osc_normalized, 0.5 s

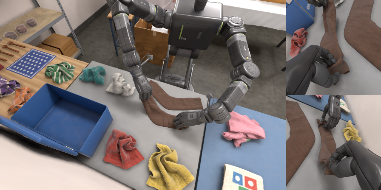R 557 -195 877, 0 0 -100, 66 75 0, 0, tips 16 44 122, 21 57 126, 4 55 124, -13 52 122, -27 54 109. L 636 41 795, 0 0 -100, -7 100 0, 29, tips 16 -30 122, 21 -72 124, 4 -76 124, -13 -76 122, -28 -78 109. Base. Camera 964 -108 1514, -53 -14 -84, -25 97 0

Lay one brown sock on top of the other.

[0.000, 0.000, 0.000, 0.000, 0.000, 0.000, 1.00, 0.000, 0.000, 0.000, 0.000, 0.000, 0.000, 0.000, 0.000, 0.000, 0.000, 0.000, 0.000, 0.000, 0.000, 0.000, -0.004, -0.024, 0.001, 0.000, 0.000, 0.000, 0.66, -0.007, 0.056, 0.022, 0.000, 0.004, 0.004, 0.000, 0.028, 0.002, 0.000, 0.053, 0.000, 0.000, 0.053, 0.000, 0.000, 0.000, 0.000]
